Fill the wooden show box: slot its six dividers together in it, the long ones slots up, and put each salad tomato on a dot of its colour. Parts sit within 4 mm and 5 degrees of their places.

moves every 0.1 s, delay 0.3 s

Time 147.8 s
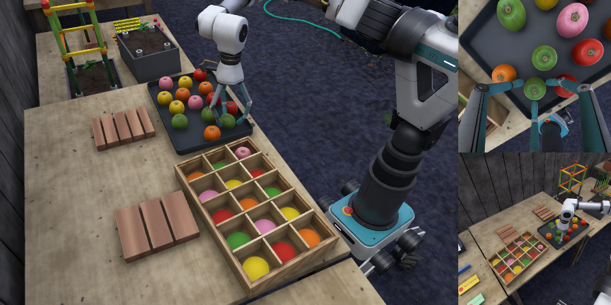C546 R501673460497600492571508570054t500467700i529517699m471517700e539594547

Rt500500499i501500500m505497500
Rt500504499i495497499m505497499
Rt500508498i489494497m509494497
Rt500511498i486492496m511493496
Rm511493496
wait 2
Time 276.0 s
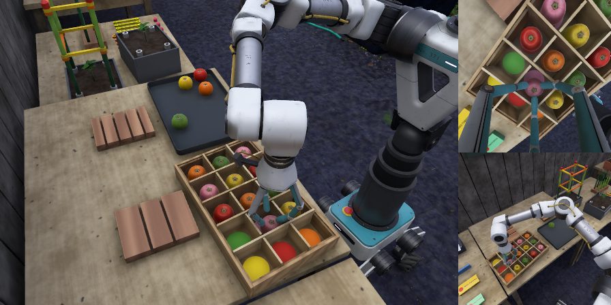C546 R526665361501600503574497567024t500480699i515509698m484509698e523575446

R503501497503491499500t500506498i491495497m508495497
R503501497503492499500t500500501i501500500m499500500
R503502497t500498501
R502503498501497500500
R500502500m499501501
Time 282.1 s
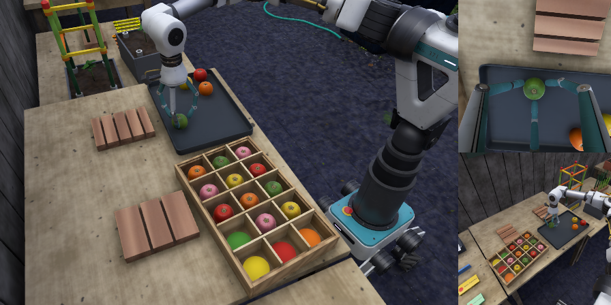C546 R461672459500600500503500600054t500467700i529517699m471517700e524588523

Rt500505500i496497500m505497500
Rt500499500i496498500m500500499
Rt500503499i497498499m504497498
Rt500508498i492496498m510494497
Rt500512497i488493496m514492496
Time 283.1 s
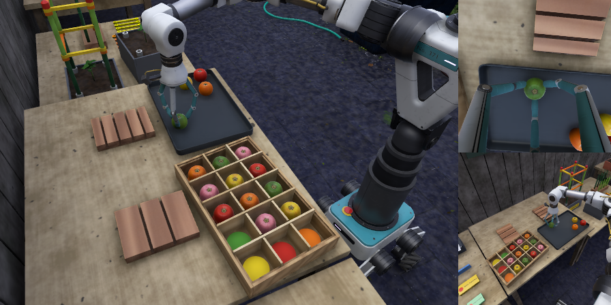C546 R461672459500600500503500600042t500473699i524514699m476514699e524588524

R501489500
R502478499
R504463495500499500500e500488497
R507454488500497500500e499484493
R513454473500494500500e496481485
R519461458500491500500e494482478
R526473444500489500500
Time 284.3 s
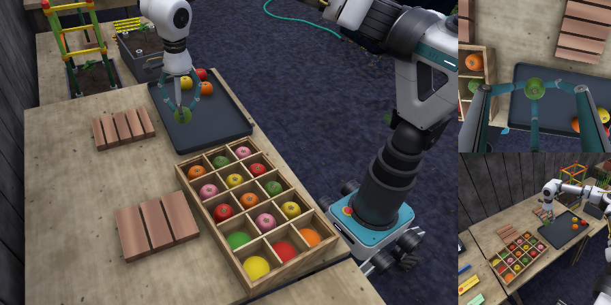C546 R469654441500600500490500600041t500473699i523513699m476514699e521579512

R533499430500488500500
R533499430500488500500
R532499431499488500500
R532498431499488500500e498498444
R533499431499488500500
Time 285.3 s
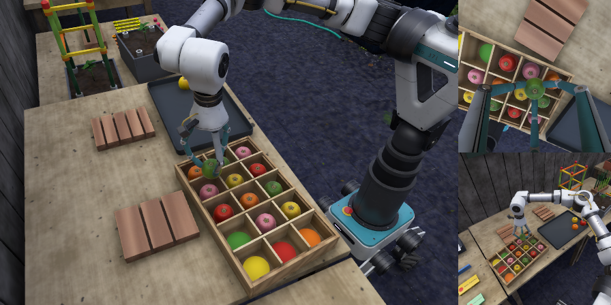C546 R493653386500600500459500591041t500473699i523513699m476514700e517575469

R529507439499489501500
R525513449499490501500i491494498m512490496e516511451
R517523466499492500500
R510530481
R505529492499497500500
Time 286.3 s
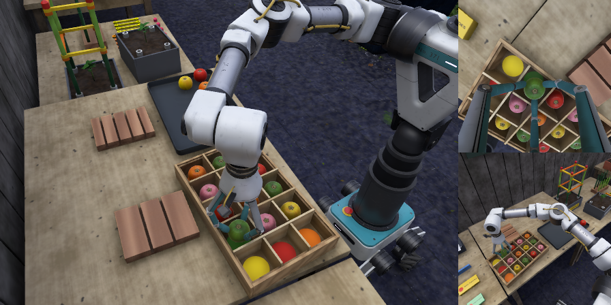C546 R507665352500600500440501580041t500473699i523513699m476513699e523583441

R501500500t500502499i498498499m503498499
Rt500499500i501500500m499500500
R501499500501500500500t500499500i501501500m499501500
Ri502502500m498501500
R502497500t500497500i503502500m497502500
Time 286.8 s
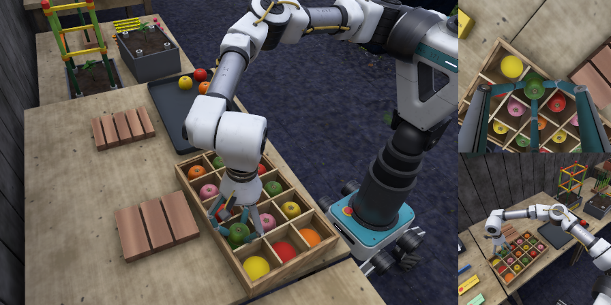C546 R507667353500600499440501580043t500472699i523513699m476514700e523584441

R502495500
Rt500497501i502501501
hold
hold
Rt500497500
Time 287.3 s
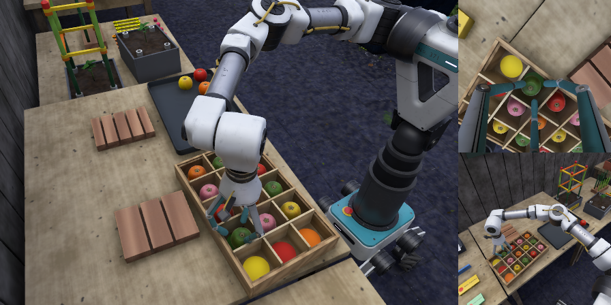C546 R507666353500600500440500580047t500470699i526515699m473515699e524583440

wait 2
R503495499500493501500t500503501i495497500m504498500
R504492498501486502500
R505494498501481503500t500504500i495497500m504498500
R505498498502479503500t500505500i496497500m504498500
R505503498502478503500i497498500m504498500
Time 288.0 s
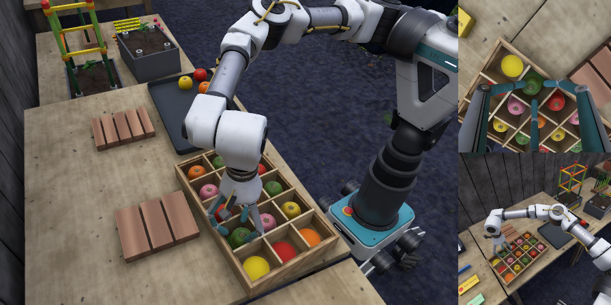C546 R508665352500600500435499576042t500473700i523513700m476514699e524583440

R505505498502478503500t500503499i496498499m504498499
R506504498502478503500t500508498i490495497m509495498
R506503499502478503500t500501500i500501500m501500500
R506501499502478503500t500498501i504502501m498501501
R505501499502479503500
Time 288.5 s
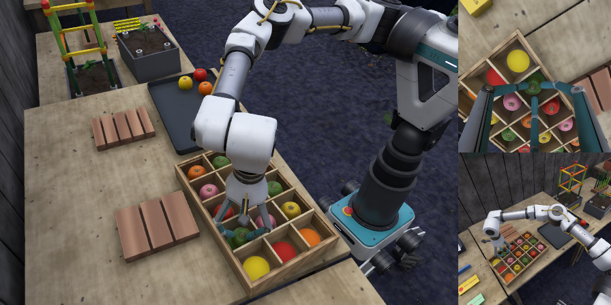C546 R509666352495600502416495554025t500480699i515509698m483510698e525583439

R504501499501484502500
R502503499
R500502500
R497502501
R495500502
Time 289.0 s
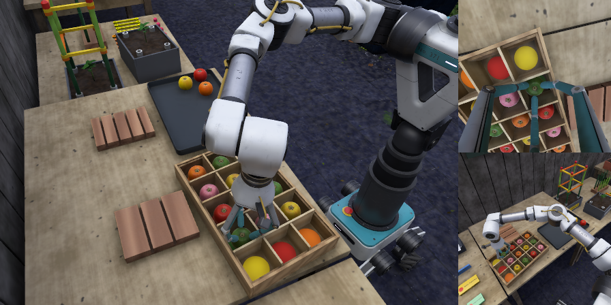C546 R510667351491600502406491532030t500479699i519511699m482511699e525582438

R495499502
hold
R499497501
R500494500
R501492500
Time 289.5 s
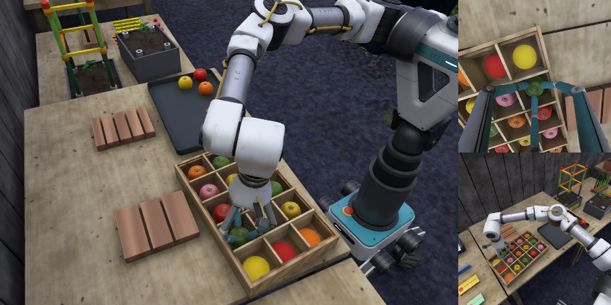C546 R508667352492600502405491531030t500478700i519511699m482511699e524583439

R501493500
hold
hold
hold
R501490501t500497500i502501500m497502500
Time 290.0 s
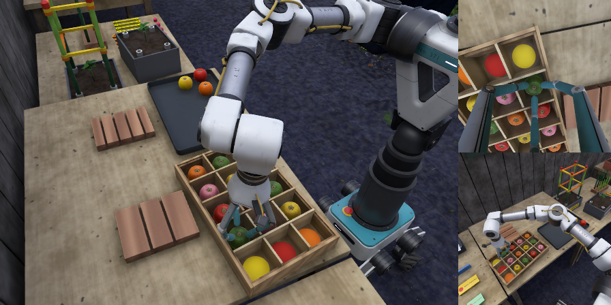C546 R508666352491600502405491531030t500478700i519511699m482511699e525582439

R500482506t500491500i507504500m492504500
R497478522500502500500t500489500i509505500m491505500
R494480541500504499500t500493500e486486540
R491486558500506499500e482486556
R489492569499507498500e481488565
R488496573499507498500e483493569
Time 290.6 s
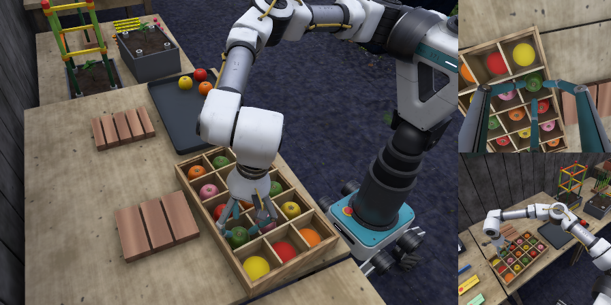C546 R507661355491600502406491532050t500468700i527515699m473515699e523579444

R488498574500507498500e487497572
R488499575500507499500
R488499574500507499500
R489499575500507499500
R488499574500507498500
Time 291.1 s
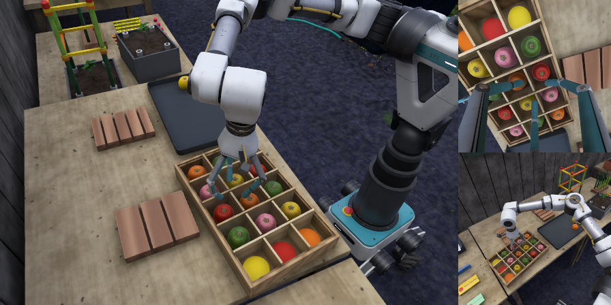C546 R502659382493600502409493540053t500467700i528516699m472516699e517575472

R488499574500507498500
R488498574500507499500e510508569
R488498574500508499500e514508568
R488499574500508499500e518510567
R488499575500507499500
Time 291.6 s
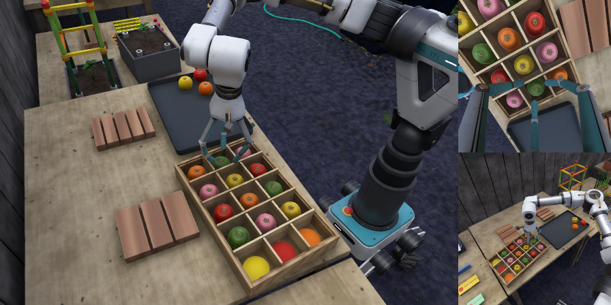C546 R497659412495600501413495549053t500467700i528516699m472516699e518577501

R488499575501507499500
R488499575500507499500
R489499574500507499500
R488499574500507499500
R488498574500507499500
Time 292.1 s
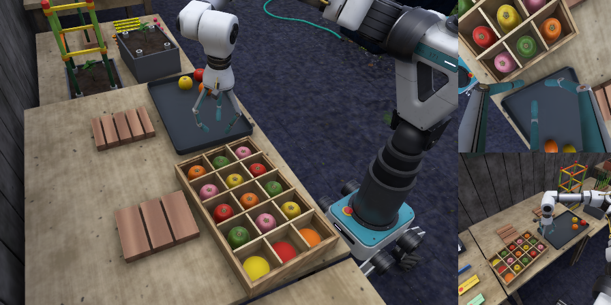C546 R492658441496600501418496557053t500467700i528516699m472516699e526582527

R488499574501507499500
R488499574501507499500
R488499575500508499500
R488499574500508499500
R488500571500507499500
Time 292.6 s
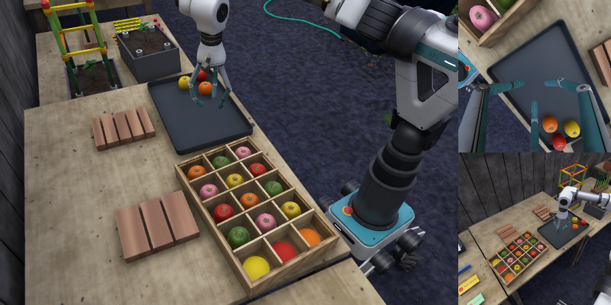C546 R487659471498600500424498565053t500467700i528516699m472516699e539591546

R489503566500506499500
R492511552500505499500
R495517538501504499500
R498519522501503500500
R500517510
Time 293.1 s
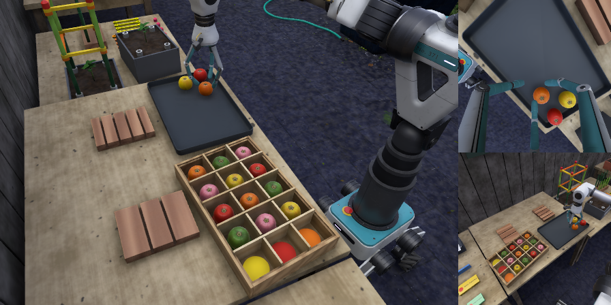C546 R482659498500600499430500572053t500467700i528516699m472516699e550599557

R501511503
hold
hold
hold
hold
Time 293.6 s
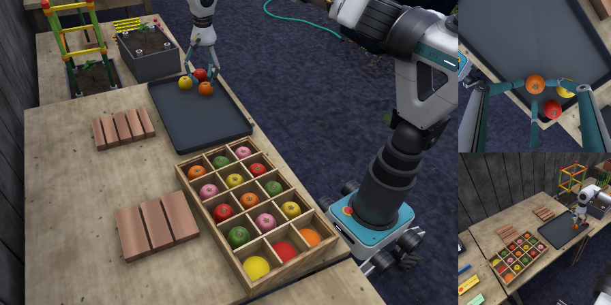C546 R481666506500600500433500574053t500467700i528516699m472516699e553600559

R501505500
R500510500
R500514500
R500512499
R501508499
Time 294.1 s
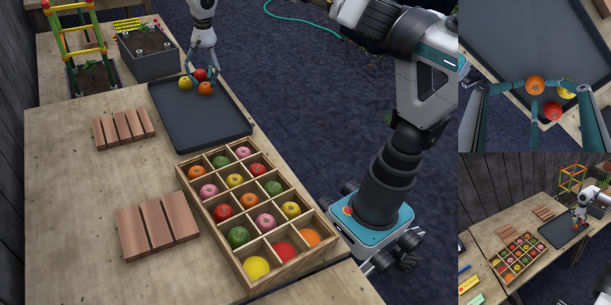C546 R481668506500600500433500574053t500467700i528516699m472516699e553601559

hold
hold
Rt500503500i498499500m502499500
R502499500t500505500i496498500m504498500
Rt500505500i496498500m504498500
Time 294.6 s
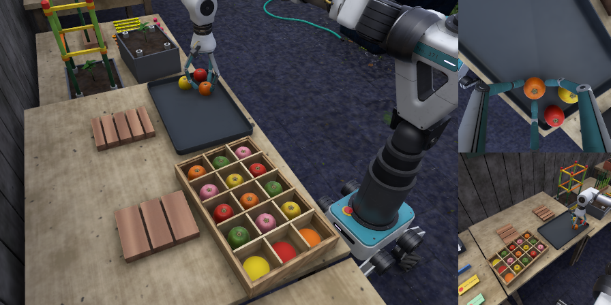C546 R480672506500600500433500574053t500467700i528516699m472516699e553601559

Rt500505500i496498500m504498500
Rt500501500i499500500m500499500
Rt500504499i494496499m506496499
Rt500509498i489493497m511493497
Rt500510497i488492496m513493496
hold
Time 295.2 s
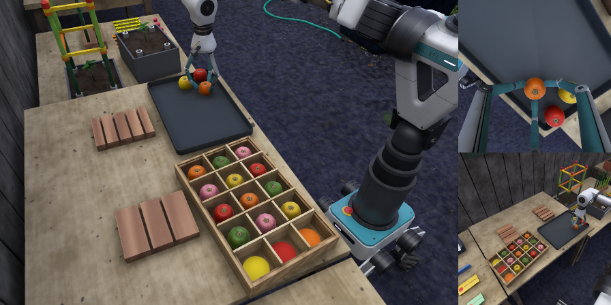C546 R480672506500600500433500574045t500472700i525515700m475515700e553601559

hold
hold
R501489499i488493497
R502478499
R504462494
R507453487500501500500
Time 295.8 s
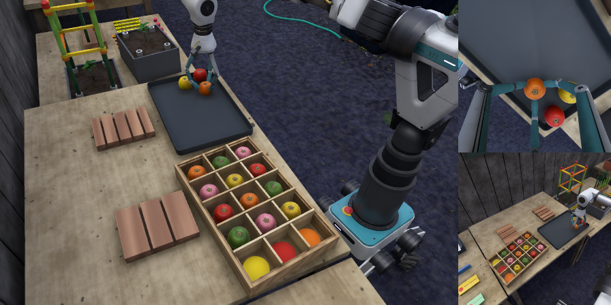C546 R481672506500600500433500574042t500473699i524514699m477514699e553601559

R514454472500503500500
R521461456500505500500
R528474443500506500500
R531485435500506500500
R534494432500506499500
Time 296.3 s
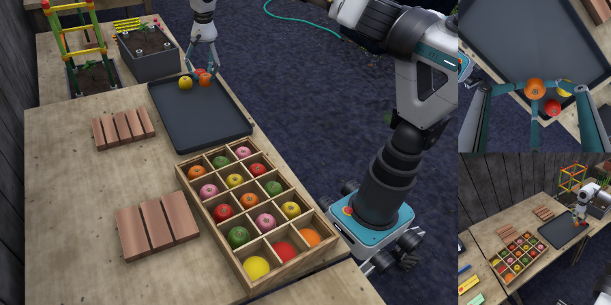C546 R483658501500600500434500575042t500474699i524514699m477514699e550598557

R534497430500506499500e474485475
R535498429500506499500e473483472
R535498429499506500500e471482468
R535498429499506500500e471482464
R534499430499506500500e470482459
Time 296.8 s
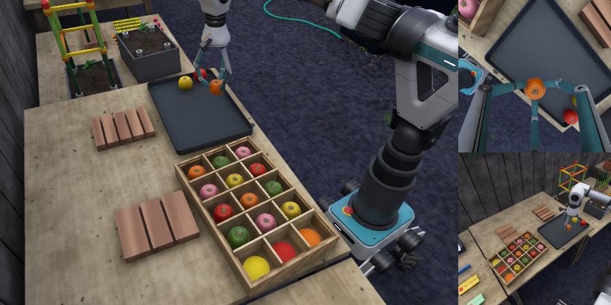C546 R494653476500600501440500580042t500474699i524514699m477514699e541593548

R534498430499506500500e471482455
R535498430499506500500e471483450
R535498430499506500500e473484447
R535499429500506500500e474484441
R535499429500507500500e477484439
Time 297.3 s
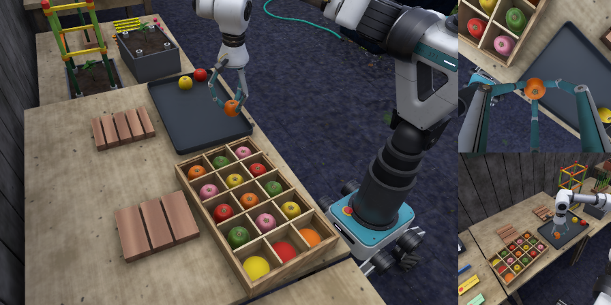C546 R507653448500600500447500585041t500474699i524514699m477514699e528585531

R535499429499507500500e480485435
R534499430499506500500i488494497m511492497
R534498430499506500500
R535498430499506499500
R535499430499506500500e495492430
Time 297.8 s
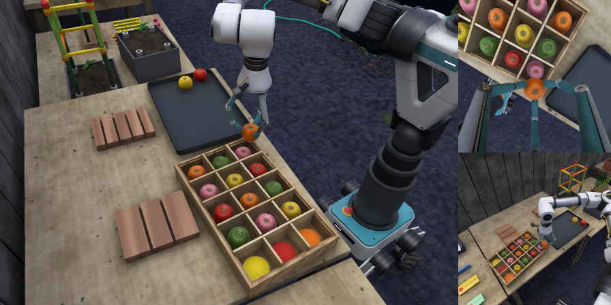C546 R519653420500600501455499589041t500474699i524514699m477514699e519578506

R535499430499506500500e500491428
R534498430500506500500
R534498429500507500500
R534499429499507500500
R534501430499506500500
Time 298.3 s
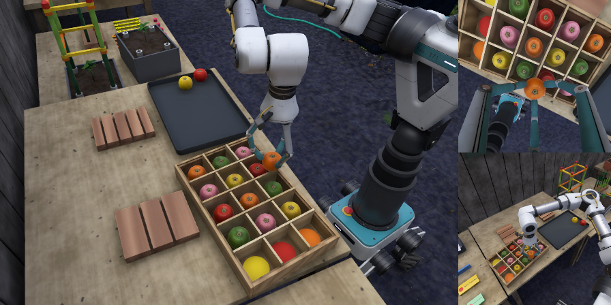C546 R532653393500600500462500593041t500474699i523514699m476514699e517574476

R534503433499506500500t500508498m513493496
R530509441499505500500
R525517451499505500500e517509451
R516527468
R509533483499503501500
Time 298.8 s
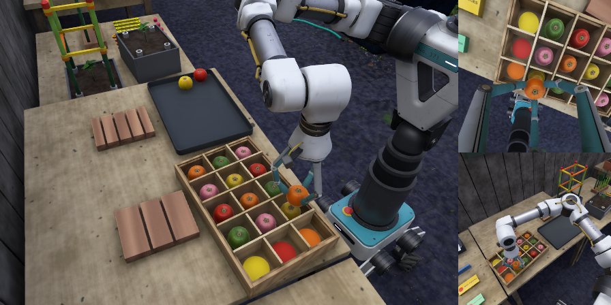C546 R544654365501600501471500596041t500474699i523514699m476514699e523574448

R504531494
R502524498
R502515500
R501508500
hold
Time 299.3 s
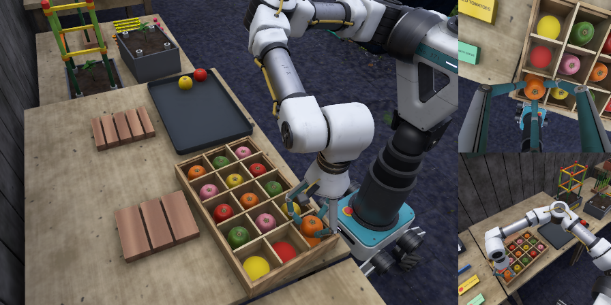C546 R549665355500600500475500597041t500474699i524514699m476514699e525579439

R501501500t500506499i491495498m509495498
Rt500502499i497498499m503498499
Rt500499500i501500500m499500500
R501496500t500499500i501501500m499501500
R502491500t500497500i503502500m497502500
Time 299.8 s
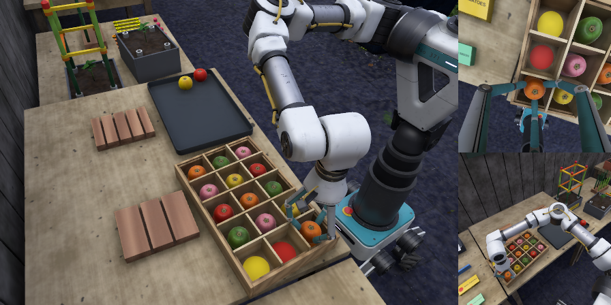C546 R549668354500600500475500597042t500473699i524514699m476514699e525580439

hold
R502493500t500498500i502501500
hold
Rt500499501
hold
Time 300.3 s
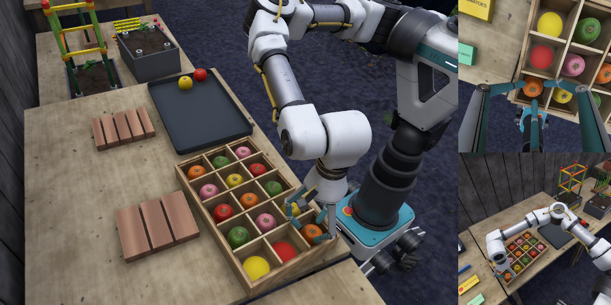C546 R549666355500600500475500597047t500470699i526515699m474515699e525579439

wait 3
R501500500
hold
hold
R503500500499493503500t500505500i497498501m503498501
R505500501498486507500
R507500501497481510500t500505500i496497500m504498500
R508500502497479512500t500505500i495497500m505497500
R509500502497478512500t500503499i496498499m504498499
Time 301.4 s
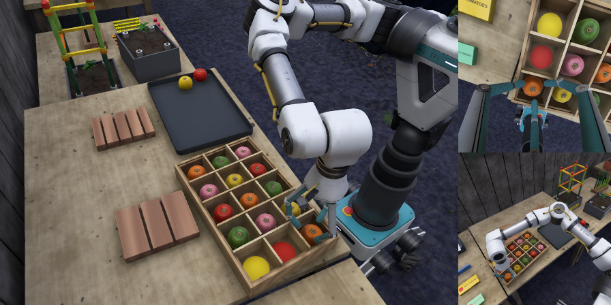C546 R549666355499600499472500596044t500472700i525515700m475515700e525579439

R509501502497478512500t500507498i491495497m509495497
R509501501497477512500t500501500i499499500m502499500
R508501502497479511500t500504499i496497499m504497499
R506502501498484508500t500497501i503502501m497502501
R504503501
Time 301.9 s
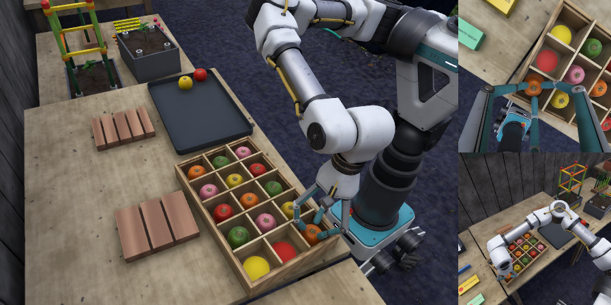C546 R551667355484599493446498584025t500481698i516509698m484509698e526574439

R500503501i503502501m497502501
R498502502
R497500502
R497499503
R498498502
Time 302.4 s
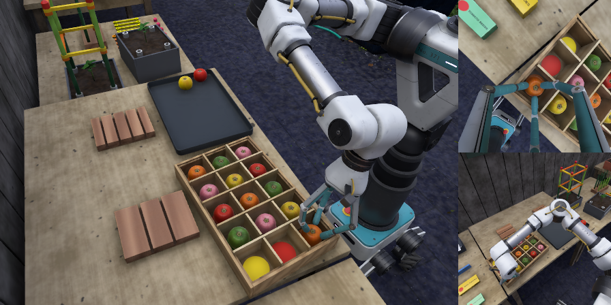C546 R552668355478597487433494574031t500478699i519511699m481511699e527573439

R499497501
R500495500
R501493500
R501493500
hold
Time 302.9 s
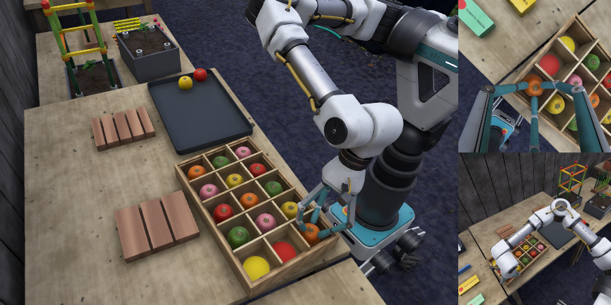C546 R551667356478597487433494574031t500478699i519511699m481510699e526573441

hold
hold
hold
R501490500t500494500i506503500m494503500e501494502
R499482504500501500500t500489500i510506500m490506500
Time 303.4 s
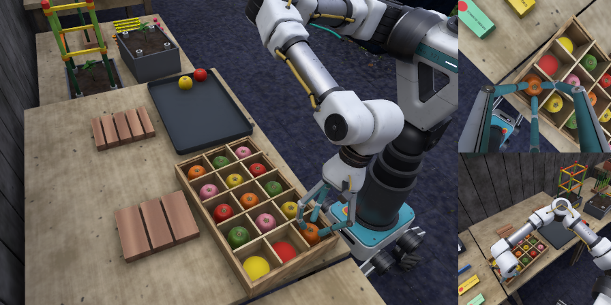C546 R551666356478597487433494574031t500478699i519511699m481511699e526572441

R493478519500503499500
R485480536500506498500
R477486552500508498500
R473492561500510497500
R471496566501511497500e484500568
R471498567501511497500e486500572
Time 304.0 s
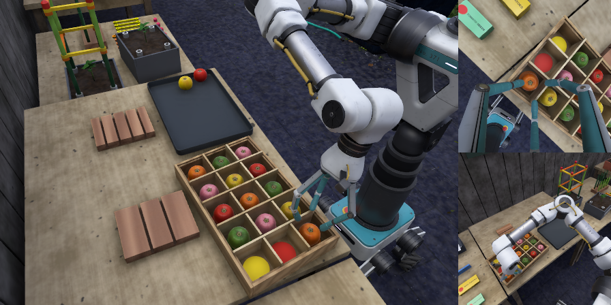C546 R548660362478597488435495576053t500467699i529517699m471517699e523568451

R471498567501511497500
R471499567501511497500
R470499567501512497500
R470499568501512497500
R471499568501511497500e507513577
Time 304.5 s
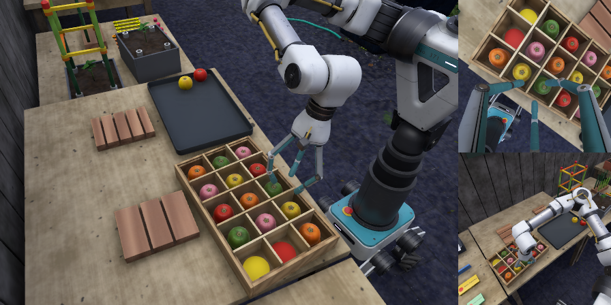C546 R536659388481598490447498585054t500467699i529517699m471517699e518569479

R471499568501511497500
R471499567501511497500
R471499567501511497500
R471499567501511497500
R470499568501511497500e528524568
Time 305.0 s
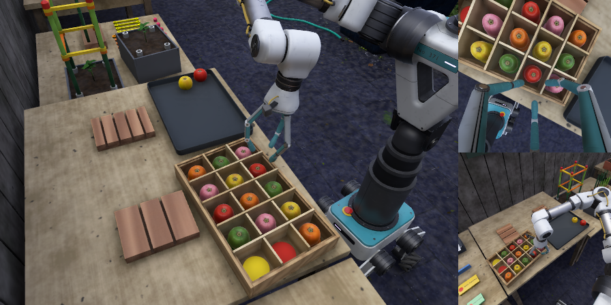C546 R524659415484598494460499592054t500467699i529517699m471517699e521574509

R470499568501511497500e531524564
R470499568500511497500e534526559
R471499567501511498500e534527554
R471499567501511498500e535528549
R471499567501511498500
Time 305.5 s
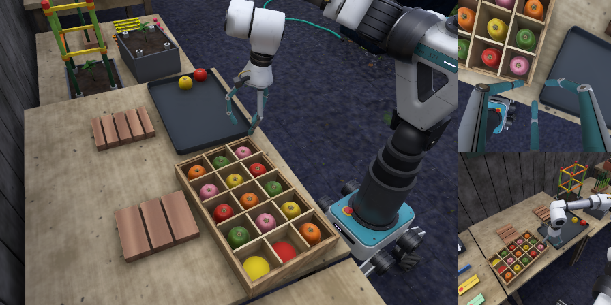C546 R512659442488599496474501597054t500467699i529517699m471517699e532584536

R470499568501511497500
R470499568501511497500
R470499568501511497500
R470499568501512497500
R470499568501512498500
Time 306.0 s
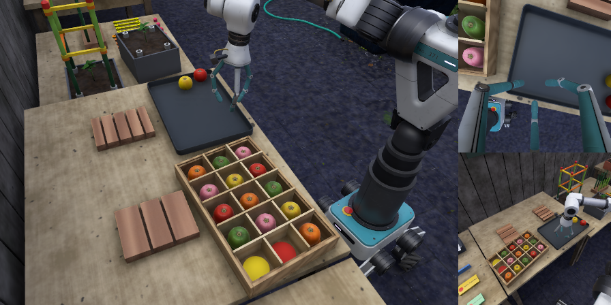C546 R500659469491600497489502599054t500467699i529517699m471517699e545594553

R470499568501511498500
R471499568501511497500
R471499568501511497500
R470499568501511497500
R472500565501511498500
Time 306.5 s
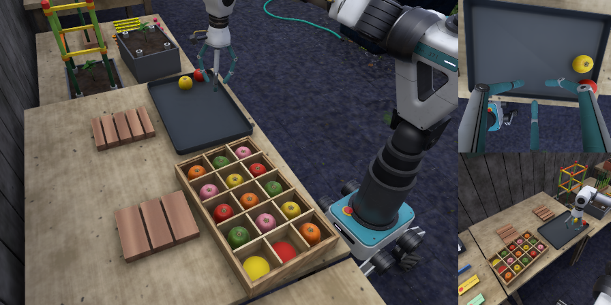C546 R488659496495600499505501600054t500467699i529517699m471517699e554601560

R474503560501510498500
R480510547501508499500e501503500
R486517533501506499500e500504499
R493519519
R497517509
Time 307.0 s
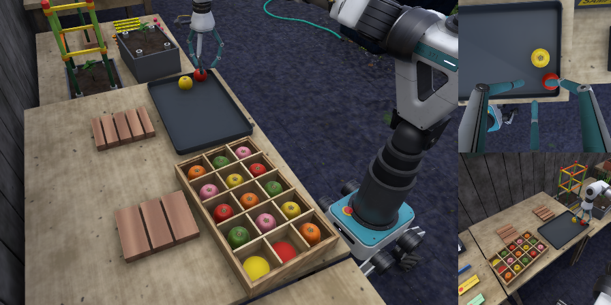C546 R477660522499600499519501598054t500467699i529517699m471517699e557602562

hold
R502505500
hold
hold
hold
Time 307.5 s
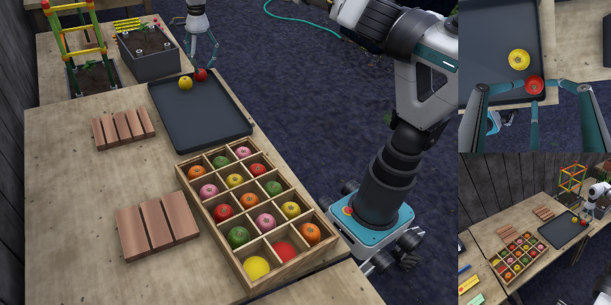C546 R474666529500600500523500597054t500467699i529517699m471517699e557603562

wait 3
R501497499
hold
hold
R502504499
R503510499
R503514499
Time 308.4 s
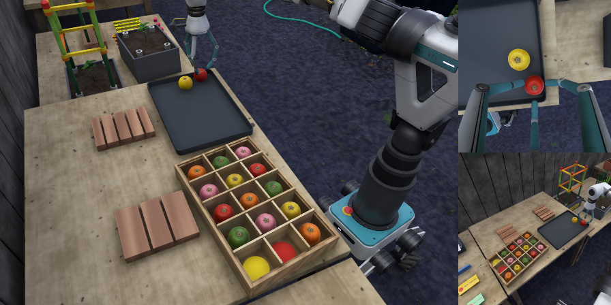C546 R474666528500600500523500597054t500467699i529517699m471517699e557603562

R502513499
hold
R502504500
hold
Rt500503500i498499500m502499500
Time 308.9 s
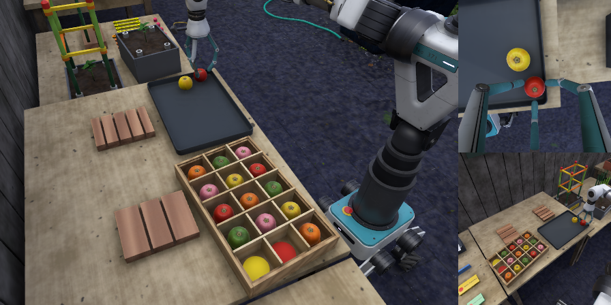C546 R474671528500600500523500597054t500467699i529517699m471517699e557604562

Rt500505500i496498500m504498500
Rt500505500i496498500
Rt500505500i496498500m504498500
Rt500499500i501500500m503498500
Rt500501500i500499500m500499500
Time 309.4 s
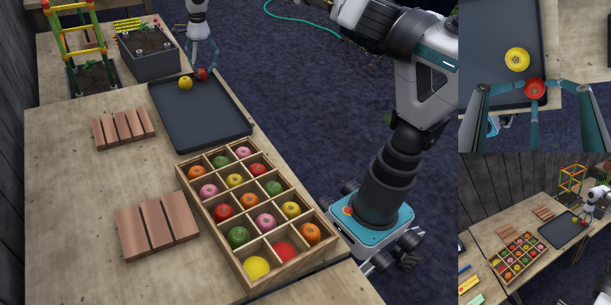C546 R474672528500600500523500597047t500471699i526515699m474515699e558604563

Rt500505499i494496499m504497499
Rt500510497i488493497m510494497
Rt500511497i487492496m512493496
Rt500509498i489492497m512493497
hold
Ri489493497
hold
